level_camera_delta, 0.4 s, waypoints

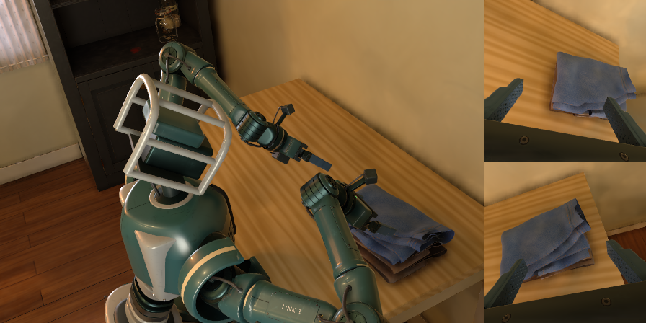R 217 814 886, 62 69 37, 44 9 -90, 108. L 108 811 1113, 73 67 15, 42 -25 -87, 110. Base. Camera 1834, -6 58 81, 99 10 0

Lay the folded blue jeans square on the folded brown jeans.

R495500499502501498500 L495499498501499497500 B500500500
